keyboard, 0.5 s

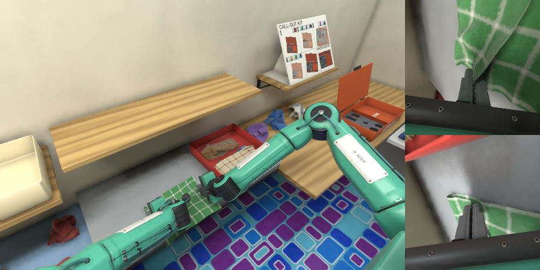R -16 747 608, -46 69 57, 38 73 -58, 2. L -201 747 480, -58 68 45, 39 72 -58, 2. Base. Camera 1605, 0 61 79, 100 1 0

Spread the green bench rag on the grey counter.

R> z3 L> a5 w5 x2
